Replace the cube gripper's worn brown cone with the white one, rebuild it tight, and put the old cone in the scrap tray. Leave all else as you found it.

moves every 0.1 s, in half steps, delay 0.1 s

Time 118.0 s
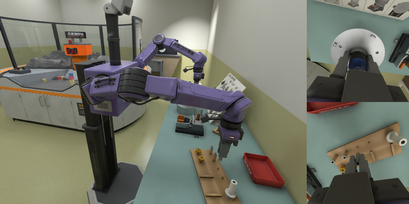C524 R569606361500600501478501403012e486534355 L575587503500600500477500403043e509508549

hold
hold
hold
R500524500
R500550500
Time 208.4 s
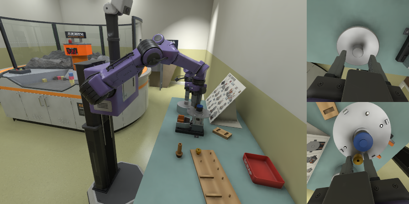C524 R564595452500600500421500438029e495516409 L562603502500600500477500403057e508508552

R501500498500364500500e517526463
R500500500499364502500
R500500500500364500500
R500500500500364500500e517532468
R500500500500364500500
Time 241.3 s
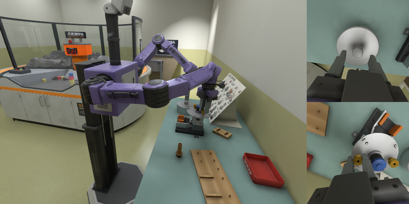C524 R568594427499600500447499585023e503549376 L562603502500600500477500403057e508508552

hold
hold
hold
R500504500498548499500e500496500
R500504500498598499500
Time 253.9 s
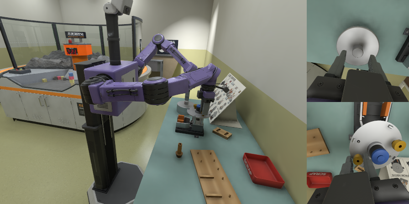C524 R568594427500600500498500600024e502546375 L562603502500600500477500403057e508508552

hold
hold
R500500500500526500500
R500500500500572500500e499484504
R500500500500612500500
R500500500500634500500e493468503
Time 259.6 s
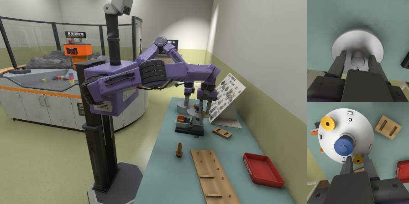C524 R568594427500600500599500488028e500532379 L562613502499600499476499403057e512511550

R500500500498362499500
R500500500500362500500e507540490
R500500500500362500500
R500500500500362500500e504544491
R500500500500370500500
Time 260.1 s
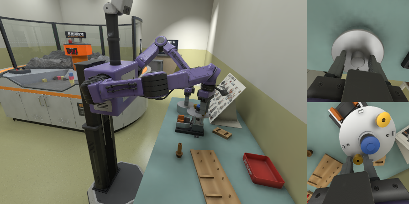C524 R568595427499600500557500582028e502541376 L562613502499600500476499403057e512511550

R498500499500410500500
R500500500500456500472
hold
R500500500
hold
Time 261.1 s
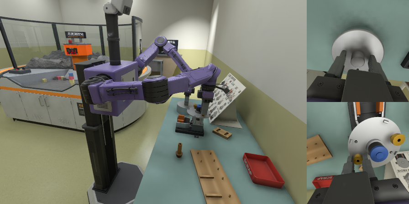C524 R568595427500600500525500597023e502544376 L562613502499600500476499403057e512511550

R500500500498638499500
R500500500498638499500e493464510
R500500500500638500500
R500500500500638500500e494466513
R500500500500638500500
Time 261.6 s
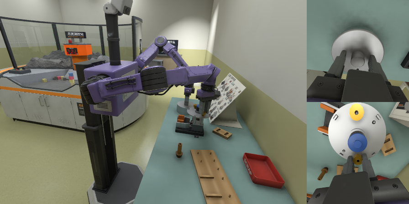C524 R568595427500600500599500513023e500534378 L562613502499600500476499403057e512511550

R500500500500638500500
R500500500500638500500e491464520
R500500500500638500500
R500500500500638500500
R500500500500638500500e489466527
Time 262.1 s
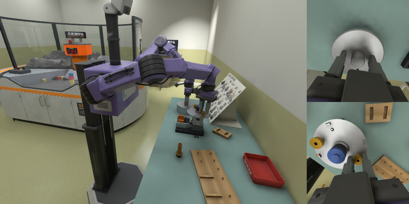C524 R568595427500600500557500418023e498525383 L562613502499600500476499403057e512511550

R500500500500638500500
R500500500500638500500
R499500502500638500500e489470534
R499500502500638500500
R499500502500638500500
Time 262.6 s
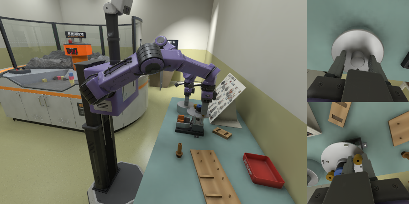C524 R568595427500600500454500411023e496518391 L562613502499600500476499403057e512511550

R499500502500638500500e488476540
R499500502500638500500
R499500502500638500500
R499500502500638500500e490484544
R500500500500630500500
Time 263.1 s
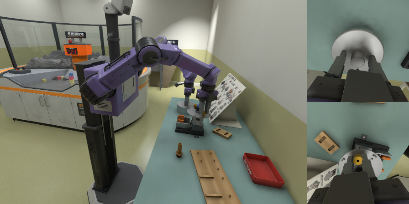C524 R568595427500600500401500489023e494514398 L562613502499600500476499403057e512511550

R500500500499590502500
R500500500499544502500
hold
hold
R500500500500500500500
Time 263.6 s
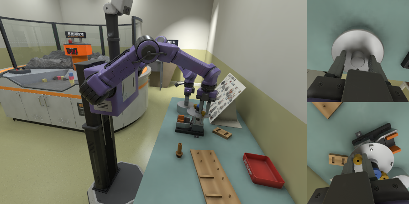C524 R568595427500600500413500549023e492512404 L562613502499600500476499403057e512511550

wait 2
R499500502500500500514 L500500500500500500460
R499500502500500500506 L500500500500500500460
L500500500500500500460
L500500500500500500490
L500500500500500500490
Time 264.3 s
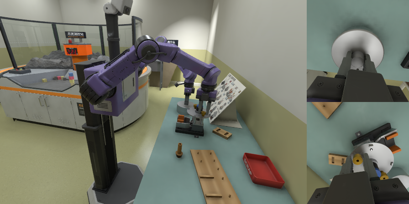C524 R568595427500600500413500549029e492512404 L562613502499600499476499403031e512511550

L500500500500500500490
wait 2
R501498498500492500500
R501498498500452500500
R500500500500406500500e508508467
R498500499500376500500
R498500499500364500500
R500500500500362500500e511522455
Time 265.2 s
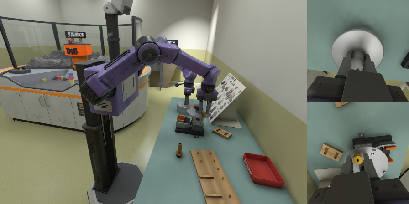C524 R568595427500600500400500504029e493513400 L562613502499600500476499403031e512511550

R500500500500362500500
R500500500500362500500
R500500500500362500500e512528460
R500500500500362500500
R501500498500362500500
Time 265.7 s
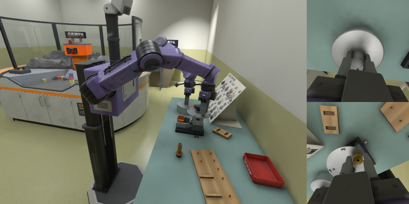C524 R568595427500600500450500413029e496518390 L562613502499600500476499403031e512511550

R501500498500362500500e512534467
R500500500500362500500
R500500500500362500500e512538472
R498500499500362500500
R500500500500362500500e510538478
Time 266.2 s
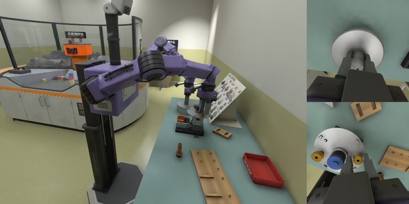C524 R568594427500600500554500416029e498526383 L562613502499600500476499403031e512511550

R500500500500362500500
R500500500500362500500e510540482
R500500500498362499500
R500500500498362499500e508542484
R500500500500362500500
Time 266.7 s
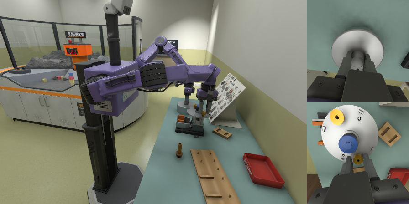C524 R568594427500600500598500520029e501536378 L562613502499600500476500403031e512511550

R498500499500362500500
R500502500500362500500e506538492
R499500502500362500500
R500500500500370500500e508540498
R500500500500412500500
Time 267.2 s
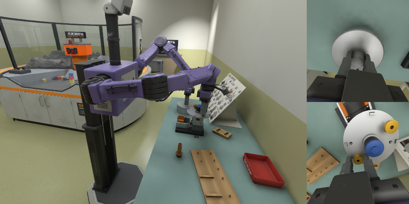C524 R568594427500600500538500593029e502543376 L562613502499600500476499403031e512511550

R501502498500458500471
R500500500
R500500500
R500500500500500500500
R500500500500508500500
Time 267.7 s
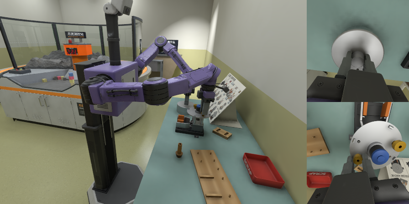C524 R568594427500600500499500600024e502546376 L562613502499600500476500403031e512511550

R500500500500546500500
R500500500500590500500e496474502
R500500500500620500500
R500500500500630500500e495468504
R500500500500632500500
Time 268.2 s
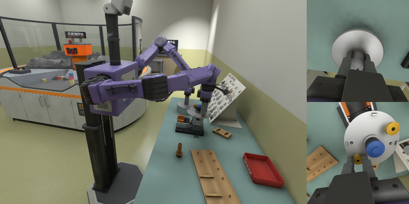C524 R568594427500600500552500585024e502542376 L562613502500600500476500403031e512511550

R500500500500634500500e494466508
R500500500500634500500
R500500500500632500500e492466512
R500500500500632500500
R500500500500632500500e492466516
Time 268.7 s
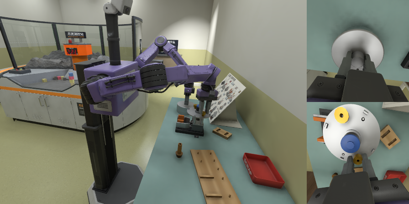C524 R568595427500600500600500497024e500534378 L562613502500600500476500403031e512511550

R500500500500632500500
R500500500499632502500e493468522
R498500499499634502500
R498500499499634502500
R500500500500632500500e489468527
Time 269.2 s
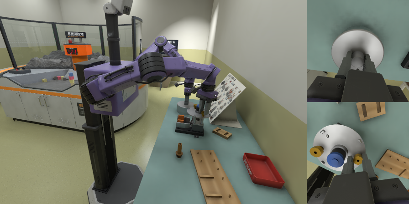C524 R568595427500600500547500412024e498526383 L562613502500600500476500403031e512511550

R500500500500632500500
R500500500500632500500
R499500502500634500500e490472532
R499500502500632500500
R499500502500632500500
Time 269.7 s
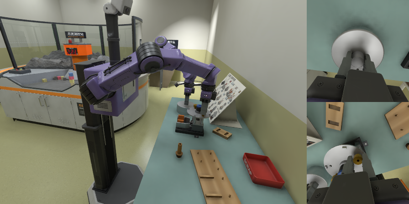C524 R568595427500600500447500415024e496519390 L562613502500600500476500403031e512511550

R499500502500632500500e490476539
R499500502499634502500
R499500502499634502500
R500500500500626500500e490486539
R498500499498586499500
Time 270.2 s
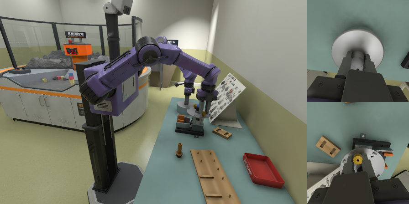C524 R568595427499600500400499503023e494514399 L562613502500600500476500403031e512511550

R498500499498542499500
hold
hold
hold
R498500499500502500515
R498500499500500500507
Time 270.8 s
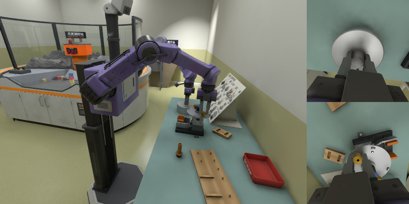C524 R569595427500600500405500530023e493513402 L562613502500600500476500403031e512511550

hold
R500498500500500500500
hold
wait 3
R500476500 L500476500
R500436500 L500434500
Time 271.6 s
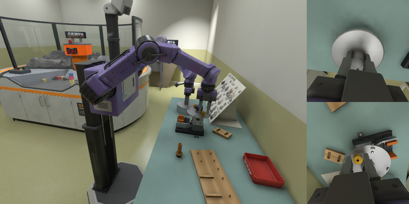C524 R568594427500600500405500530030e493513402 L562613502499600500476500403031e512511550

R482418483494496501504 L501400484e466468504
R451438455483490503500 L500394457e475468483
R427484429472484505500 L502402432e490470462
R419526416467480507500 L505408417e494470448
R419552412464480507500e458464498 L509406412e496472445
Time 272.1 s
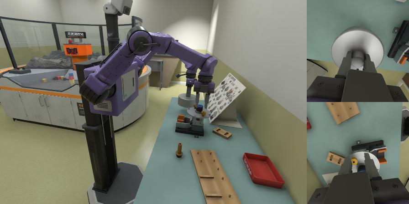C524 R560584419499599489403501524034e486505401 L562593494499600500476499403031e507505548

R418562414462480506500e463470504 L508408416e497476443
R416564417463478504500 L505410417e500478440
R416562417463478504500 L505414414e500482435
R416562417463478504500 L506422405e506488427
R419562416463480504500 L509436397e510496420
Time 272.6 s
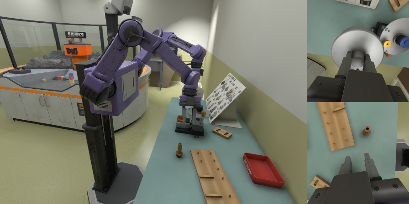C524 R541597400499592461400502507034e477497402 L564573474499600500476500403031e507500534

R435548432471484504500 L509456390e516506412
R462528460 L509476386e520516405
R486508486 L510494381e523526402
L508508380e522534399
L507512404e518534420
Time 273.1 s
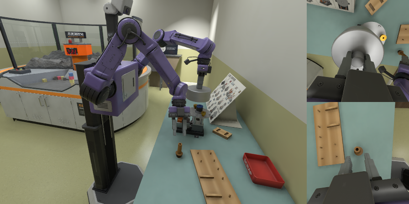C524 R531605389501585447400500498034e475496408 L566566449499600500476500403031e510502514

L502508443
hold
L501498503498498499500
hold
L501498503
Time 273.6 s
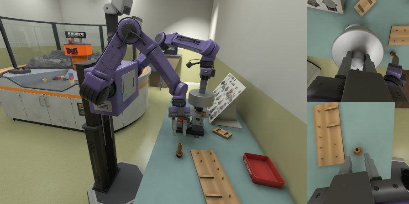C524 R531605389501585447400500498034e475496408 L566568439499600499477499403031e512506503

hold
R499504497 L498502499
R499514490500498500500 L500520500
R500528483 L499542502
R499542473 L500554500
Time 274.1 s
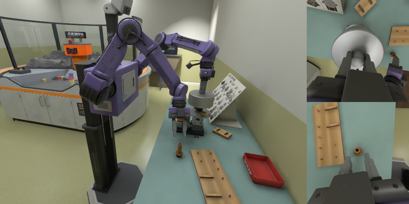C524 R531607388501585447400500497034e475497408 L566570439499600499477499403031e513506503

R501552467 L500554500
R502554465 L498542499
R500550468 L497530501
R499532480 L497516501
R498514492
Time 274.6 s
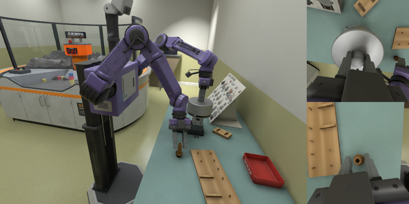C524 R531619381501585447400499497034e483502409 L566581439499600499477499403031e514508503

R499502497498500499500
hold
hold
R499500502500500500466 L500502500
L500506500
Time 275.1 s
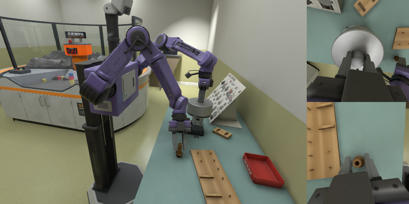C524 R531619380501585447400500497031e483503409 L566581439499600499477499403031e514508503

L500510500
L500510500
hold
hold
L499506502500500500500
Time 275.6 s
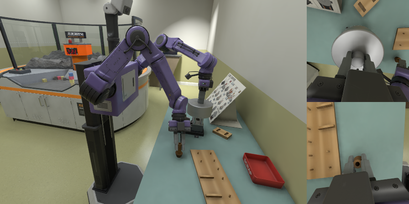C524 R531619381502585447400500497018e483503409 L566583439500600500477499403031e515509502

hold
hold
L499500502
L499496502
L499494502
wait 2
R500456500e475476480 L499496502500500500525
R507418497500498500500e454458469
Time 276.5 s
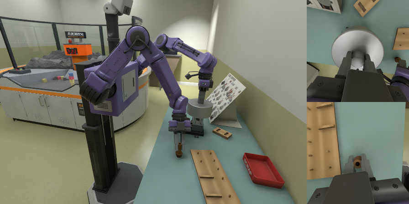C524 R531619381501585447400500497018e483503409 L566583439500600500477499403031e515509502

R543414490500486500500e465468459
R581444480500472500500e499496456
R614474473500462500500e527520453
R628492468500456500500e540532452 L504498498
R631498470500454500500e543542450 L501468498
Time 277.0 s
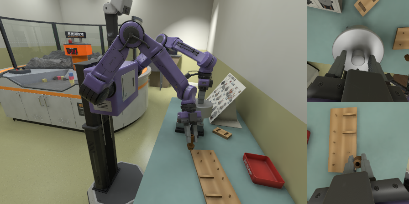C524 R546605377510585448402499480018e479499400 L566582439500600500477499403056e514508503

R631498470499454497500e545548448 L501434506
R630498472499454497500e544554445 L505430539
R630498472499454497500e544560445 L514450579
R632500473499454497500e545568448 L521476608
R633500474499454497500e542578451 L526490619
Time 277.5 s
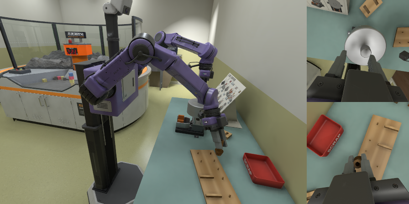C524 R575605370527585455415499447018e490511388 L568571447500600499477499403056e512505508

R632500473499454497500e543590457 L525496620
R628500471499454497500e546602468 L523498617
R620506472499458497500e544614484 L521498613
R609512477499460497500 L522498611
R574512483499472497500 L522498614e493508572
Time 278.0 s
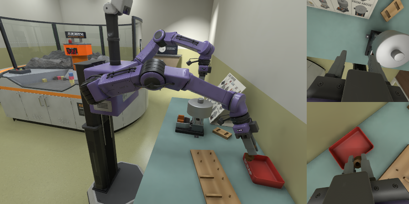C524 R606606363541585468440499420018e502538380 L574570476500600499477499403056e510502530

R537508491 L523498617503500499500e493510572
L522498618
L521496615
L515498585
hold
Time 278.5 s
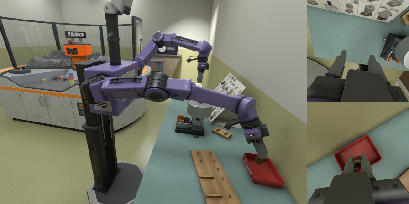C524 R611607362544585471445500416018e504545381 L579569499500600500477500403056e509504542

hold
R501500498
hold
hold
hold
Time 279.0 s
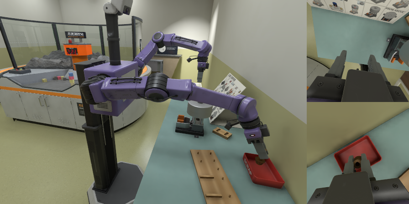C524 R611607362544585471445500416018e504545381 L580569502500600500477500403056e508504545

hold
R500526500 L500500500
R500550500
R500562500
R502552501
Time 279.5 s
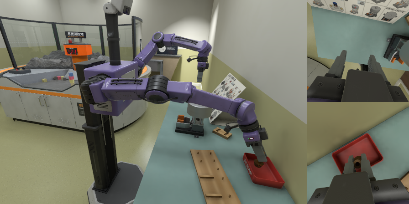C524 R611613362544585471445500417018e505547382 L580569502500600500477500403056e508504545

R500530500
hold
hold
hold
hold
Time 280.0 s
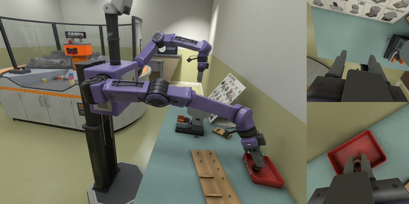C524 R611618362544585471445500416018e505551382 L580569503500600500477500403056e508504545

R500502500500500500516
hold
R500500500
hold
R500494500
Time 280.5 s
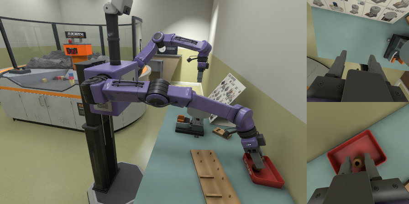C524 R611618362544585471445500416034e505551382 L580569502500600500477500403056e508504545

R500474500
R500452500
R500434500
R494430501
R471430507
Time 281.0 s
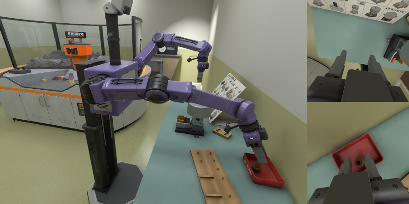C524 R611609362544585471445500416034e505547382 L580569502500600500477500403056e508504545

R442434514e453388459
R416434518
R403430522
R399428521
R400430524
